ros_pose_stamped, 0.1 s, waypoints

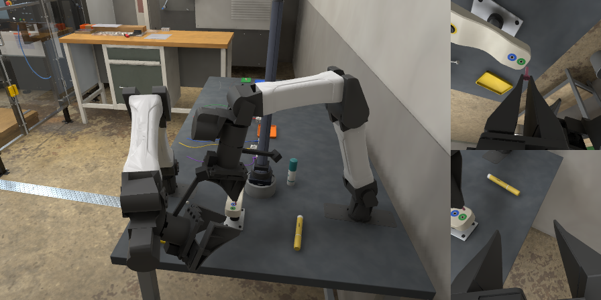R 329 -43 148, -33 78 -53, 78 54 31, 75. L 217 -48 137, 16 -18 -97, 90 43 7, 9. Camera 832 52 643, -84 -17 -51, -20 98 0
right_pose: {position: {x: 0.3291, y: -0.0428, z: 0.1480}, orientation: {x: -0.337, y: -0.807, z: -0.337, w: 0.348}}
right_gripper: {position: 0.0745}
left_pose: {position: {x: 0.2172, y: -0.0476, z: 0.1370}, orientation: {x: 0.534, y: 0.837, z: -0.035, w: 0.117}}
left_gripper: {position: 0.0087}

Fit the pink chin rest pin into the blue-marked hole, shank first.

right_pose: {position: {x: 0.3288, y: -0.0424, z: 0.1484}, orientation: {x: -0.337, y: -0.807, z: -0.338, w: 0.348}}
left_pose: {position: {x: 0.2093, y: -0.0508, z: 0.1324}, orientation: {x: 0.533, y: 0.836, z: -0.037, w: 0.125}}
left_gripper: {position: 0.0000}
